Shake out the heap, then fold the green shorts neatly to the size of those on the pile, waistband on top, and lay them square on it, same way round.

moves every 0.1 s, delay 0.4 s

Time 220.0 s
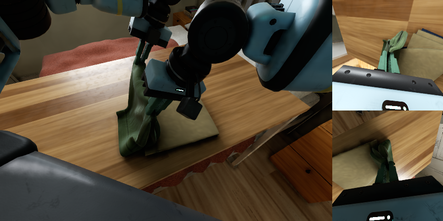C551 R486571300451587501416452476009e585524272 L472570351456588480585547523007e435516315 E518552

R516508504 L515508504e525507497
R515508504499500501500 L514509504499501501500
R514509503 L514508504
R513510503500500501500 L513509503500500501500
R512508503500500501500 L512508503
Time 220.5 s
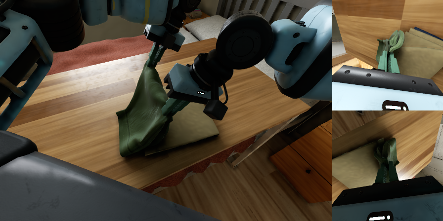C551 R496574302447585500417449476009e593528269 L482574354453586480583551523006e448521315 E518552

R512508503 L511508503500500502500
R508505502 L508505503
L504502501
hold
hold
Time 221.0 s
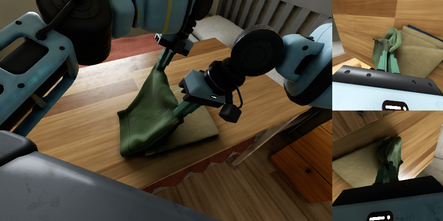C551 R503579304446584500418447477009e599533266 L488579356452585479582552523006e460526313 E518552

L500500500
R501500500500500501500
hold
hold
hold
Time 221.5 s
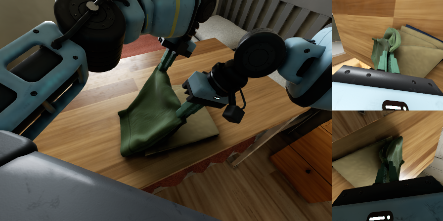C551 R504580305446584500418448477009e600534265 L490580356451585479582553523006e465529311 E518552

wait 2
R499500499 L499500500
R497500498 L498500499 B502499500
R496500498 L496499498 B503497500
R496500498 L495500498 B504496500
R495500497 L495500497 B504495500
R493499496 L493499496 B505495500
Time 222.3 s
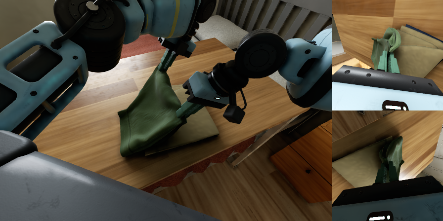C551 R504580305445584500419447477009e600534265 L490580356451584479582553523006e464529311 E518552

R492499496 L491499496 B507494500
R491500496 L490500495 B508493500
R490501496 L490501495 B508492500
R489500494 L490500494 B509491499
R488499493 L488499493 B509490499
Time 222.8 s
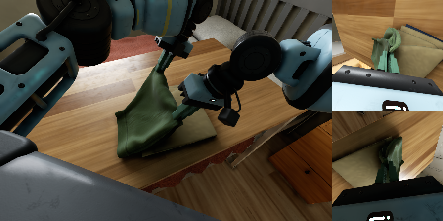C551 R501580303445584500419447477009e599534266 L487580355451585479582553523006e459527313 E518552

R487499493 L487499493 B510490500
R487500493 L486500493e482492502 B511490500
R486500493 L486500493e481491500 B511489500
R485500493 L486500493 B511489500
R485499492 L485499492 B512488500
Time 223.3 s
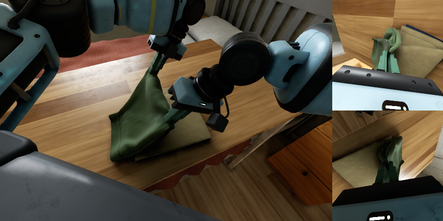C551 R496580300445584500419447477009e596533268 L481580351451585479582553523006e449524315 E518552

R485500492 L484499492 B512488499
R485500492 L484500492 B512488499
R485500492e488494505 L485500492 B512489500
R484500492e487493505 L485499492 B512489500
R485500492 L484500492499499500500 B512488500
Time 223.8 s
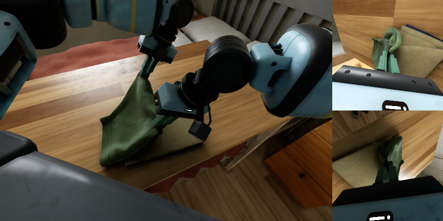C551 R488580296445584500419447477009e591532271 L474580347451585479582553523006e439520316 E518552

R486499492 L485500493 B512488500
R486500492 L486500492 B512489500
R486500493 L486499493e486494497 B511489499
R486500493500499500500 L486500493 B510489499
R487500493 L487499493 B510490500
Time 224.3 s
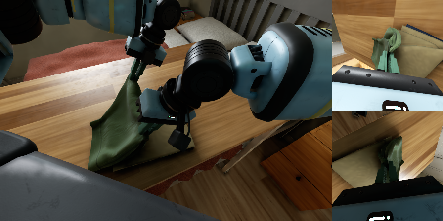C551 R480580292446584499418447477009e585529273 L465580343451585479582553523006e428518315 E518552

R488499493 L488500493 B510491500
R489500495 L489500495 B509492500
R490500495 L490500495 B508492500
R491500495 L491499495 B507493500
R492499496 L492499495 B506494500
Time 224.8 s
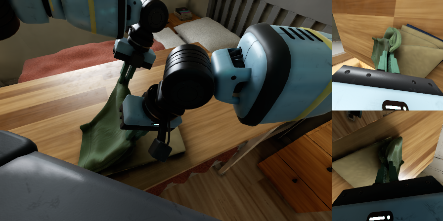C551 R472580287445584499419447476009e578528276 L458580339451585479582553523006e419516314 E518552

R493500497 L493500496 B505495500
R494500497 L493500497 B505495500
R495500497 L495500498 B504496500
R497499498 L497500499 B503498500
R498499499 L498500499
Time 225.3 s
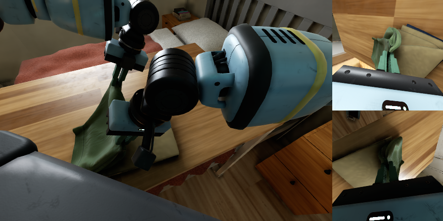C551 R467580285445584499419447476009e574528277 L453580336451585479582553523006e414516313 E518552

hold
hold
hold
hold
hold
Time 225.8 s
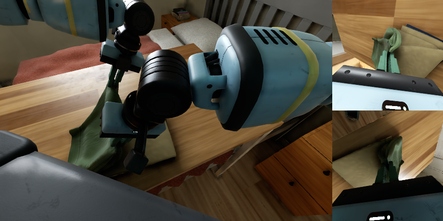C551 R465580284445584499419447476009e572527277 L450580335451584478582553523006e411516312 E518552

R501500500 L501500500
R505503501 L505503501
R511506503500500501500 L511506503500500501500
R514509505499500502500 L514509505500500502500
R516510505 L515510505500500502500
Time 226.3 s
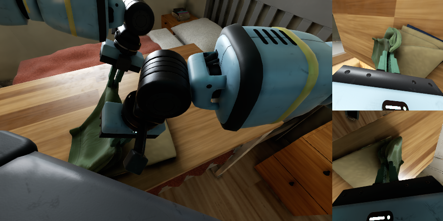C551 R465580284445584499419447476009e572527277 L450580335451585478582553523006e411516312 E518552

R516511504500500501500 L515510504500500502500
R516511504500500501500 L516511504500500502500
R517512505499500502500 L517512505
R517513505499500502500 L517513505499501502500
R517514504499500502500 L517514505499501503500
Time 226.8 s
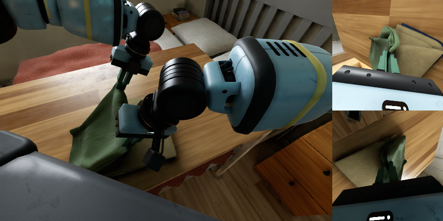C551 R471584286444583498420445477009e577531276 L456584337449583478580555523006e418518314 E518552

R516514504499500502500 L516515505500500503500
R516515504499500503500 L516515504500500502500e523510502
R516516504500500503500 L515516504500500502500e524509501
R516516504500500503500e516512491 L515516504499500503500
R516516504499500502500e514511491 L515515504499500503500
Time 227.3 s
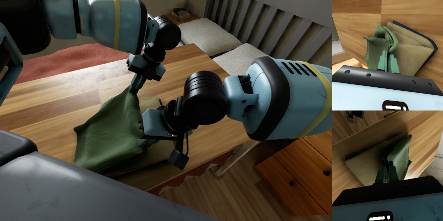C551 R480591288441581497422442478009e587538273 L465591339446581477578559522006e429523317 E518552

R516514505499500502500e513511491 L515514504500501503500
R515516503499500502500e513514491 L514515504500501503500
R514513504499500503500e512513491 L514513504499500502500
R513512503 L513512503499500502500
R512511503500500502500 L512511503500500502500
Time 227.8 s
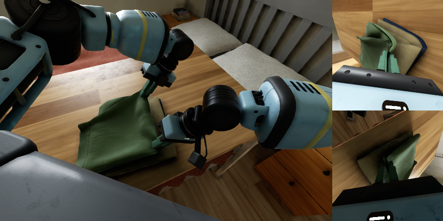C551 R488600291437577496425438478009e595546269 L473600342442578476575563521006e443530317 E518552

R510510503500500502500 L510510503500500502500
R507505502 L506506502
R503502501
hold
hold
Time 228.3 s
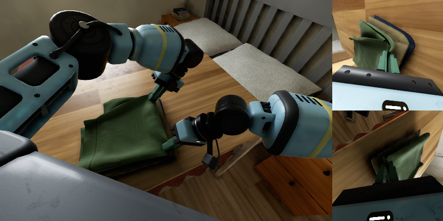C551 R495606292433574496428434479009e601552264 L480606344438575475572566521006e454538316 E518552

L501500500
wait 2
R502501499 L502501500
R503502499499500501500 L504502500500501501500
R505502499 L505503500
R506502500499500502500 L506503499499500501500
